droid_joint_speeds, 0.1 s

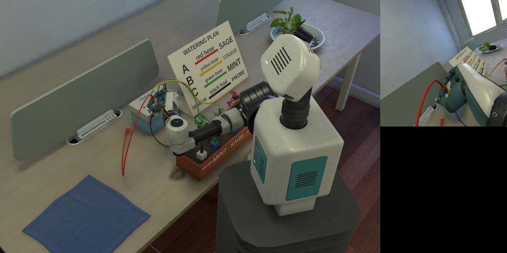R joints -22 43 122 -47 -106 155, 296 -538 278, 60 -73 -33, -67 -68 30, 4, tips 19 32 107, 18 57 110, 6 46 63, -10 43 56, -22 42 51. Torso joints 353. Base. Camera 436 727 1296, -16 -72 -68, -97 22 0

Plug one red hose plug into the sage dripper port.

[0.00, 0.00, 0.00, 0.00, 0.00, 0.00, 1.00, 0.000, 0.000, 0.000, 0.000, 0.000, 0.000, 0.000, 0.000, 0.000, 0.000, 0.000, 0.000, 0.000, 0.000, 0.000, 0.000, -0.293, -0.006, -0.26]
